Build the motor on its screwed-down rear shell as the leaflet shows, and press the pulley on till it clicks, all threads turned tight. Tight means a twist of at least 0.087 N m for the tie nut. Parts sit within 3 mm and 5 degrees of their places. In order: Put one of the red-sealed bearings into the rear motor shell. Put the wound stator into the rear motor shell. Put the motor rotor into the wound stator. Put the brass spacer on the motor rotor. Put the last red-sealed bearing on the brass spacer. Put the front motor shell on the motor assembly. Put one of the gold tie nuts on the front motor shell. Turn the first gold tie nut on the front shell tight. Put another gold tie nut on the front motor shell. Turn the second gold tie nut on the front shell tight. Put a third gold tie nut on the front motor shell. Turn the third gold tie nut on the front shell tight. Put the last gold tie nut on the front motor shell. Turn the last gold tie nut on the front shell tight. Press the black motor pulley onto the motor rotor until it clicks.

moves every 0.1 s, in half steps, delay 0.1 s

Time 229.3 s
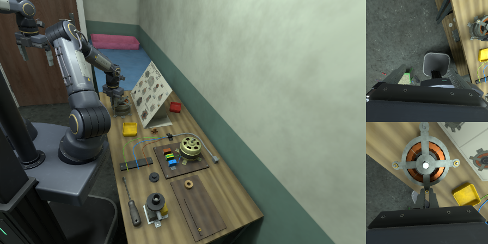C538 R423677491500600500592500460009e396568438 L342616473500600500600500491110e310540403

R499498498500608500500
R499498498500612500500
R499498498500610500500e464534497
R499498498499610498500
R499498498499612498500
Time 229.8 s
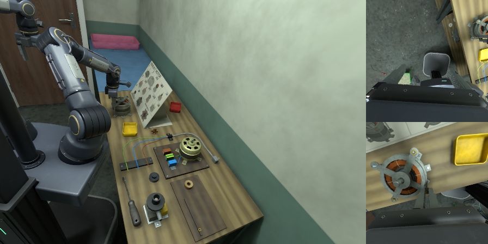C538 R423677492500600500512500401009e386577437 L342616473500600500600500491110e310540403

R499498498500602500500e476530498
R499498498500564500500
R498498497500520500500
hold
R498498497500500500500
